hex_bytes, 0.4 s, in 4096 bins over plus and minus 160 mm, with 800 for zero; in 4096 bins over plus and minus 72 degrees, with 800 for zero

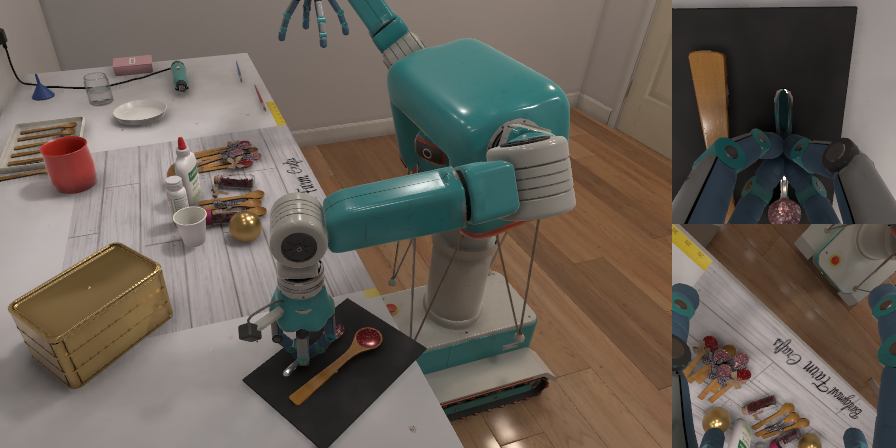R -49 329 1179, 0 100 0, 30 0 -95, 126, tips 0 -73 123, 72 0 123, 0 72 123, -72 0 123. L -47 578 496, 0 100 0, -100 0 -3, 2, tips 0 8 124, 10 0 124, 0 -7 121, -8 0 121. Camera 599, 0 58 81, 100 0 0

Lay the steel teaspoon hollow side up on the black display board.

8008008008008008000008008008008008008008008008008008008007FA7F78058047FD803D4A8008FB82791A80084380071083971A80083B
